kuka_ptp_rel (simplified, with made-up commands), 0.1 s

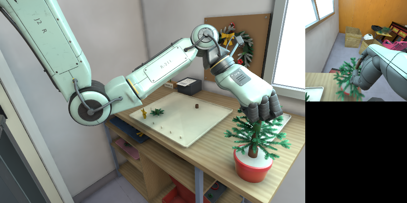R joints 16 4 109 -36 -90 87, 534 -252 222, 36 -8 -93, -23 -97 0, 6, tips 22 37 129, 24 71 130, 8 53 81, -13 50 72. Torso joints 833. Camera 73 -480 521, 44 78 -44, 84 -54 -12

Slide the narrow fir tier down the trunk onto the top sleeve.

PTP_REL {A1 0.01, A2 0.03, A3 -0.05, A4 0.00, A5 0.01, A6 0.00}
GRIP(7.1)
SET_thumb({thumb_x 0.0, thumb_y -1.1, thumb_z 0.1})
SET_index({index_x 0.0, index_y 1.0, index_z 0.0})
